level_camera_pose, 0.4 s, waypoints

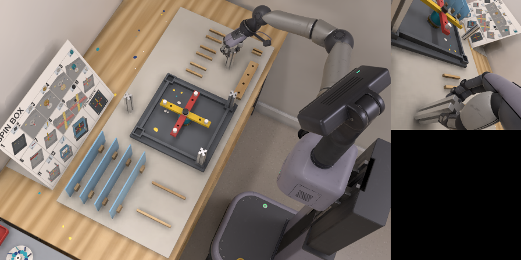R 227 1508 1007, 0 100 0, -95 0 -32, 18, tips 12 22 105, 20 53 106, 5 53 105, -9 34 53. Base. Camera 1608, 6 91 41, 100 -6 0
R557877502500600500405500468018t500500500i500500500m500500500r500500500 B500500500

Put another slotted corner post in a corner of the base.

R551869500498600498403498477003t503524492i498487496m500489496r500500498
